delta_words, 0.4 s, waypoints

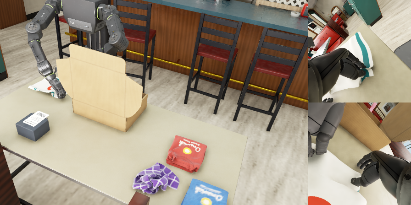R -511 1017 1446, 3 100 -3, 83 -4 -56, 36, tips 13 13 105, 18 63 106, 4 62 106, -10 63 102, -23 64 92. L -468 1017 1578, 0 100 0, 96 0 -27, 0, tips 12 -28 105, 21 -38 104, 3 -40 106, -10 -39 102, -23 -40 92. Base. Camera 1031, 5 58 82, 100 -9 0

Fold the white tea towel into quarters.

R left 5 down 4 away 4 close 15t500507500i500490500m500490500r500492500l500495500 L right 1 down 3 tipaway 0t502479493i495508496m501507496r500500499l500499500 B500500500
